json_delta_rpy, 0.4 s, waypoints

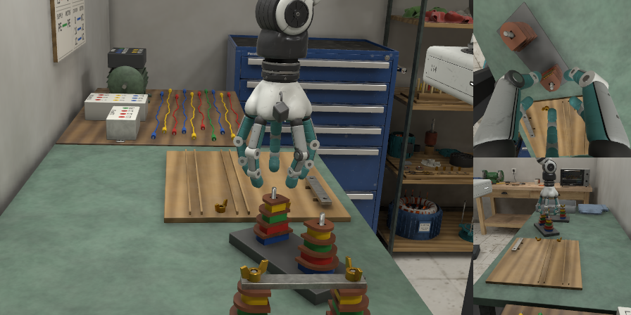R 520 190 147, 0 2 -100, 48 -88 -2, 67, tips 0 -43 150, 43 -14 151, 24 33 149, -24 34 150, -43 -14 151. Base. Camera 671 1071 451, -9 -95 -31, -100 9 4

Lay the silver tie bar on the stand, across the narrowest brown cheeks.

{"arm": {"position": {"x": -0.1, "y": 0.1, "z": -0.4}, "grip": 1.00, "thumb": {"thumb_x": 0.0, "thumb_y": -48.6, "thumb_z": -3.9}, "index": {"index_x": 64.5, "index_y": -21.7, "index_z": -17.4}, "middle": {"middle_x": 29.1, "middle_y": 39.5, "middle_z": -3.4}, "ring": {"ring_x": -29.1, "ring_y": 39.5, "ring_z": -3.4}, "little": {"little_x": -64.1, "little_y": -21.2, "little_z": -16.5}}}
